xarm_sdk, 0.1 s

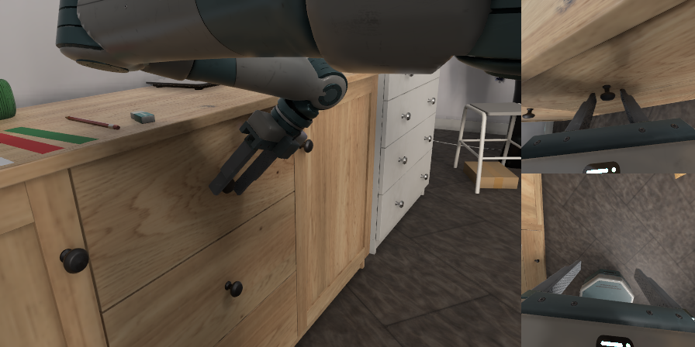R 587 66 235, 0 0 -100, 0 -100 0, 128. L 329 710 81, -27 62 -74, 94 0 -34, 58. Camera -198 236 355, 75 57 -33, 59 -81 -5
right.set_servo_cartesian([586.6, 66.4, 235.1, 179.9, 0.1, 0.0])
right.set_gripper_position(850)
left.set_servo_cartesian([329.3, 710.4, 80.8, -155.2, -35.4, 75.1])
left.set_gripper_position(383)

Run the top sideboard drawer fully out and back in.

right.set_servo_cartesian([586.6, 66.6, 235.1, 179.9, 0.1, 0.0])
left.set_servo_cartesian([329.3, 715.0, 80.3, -155.2, -35.3, 75.1])
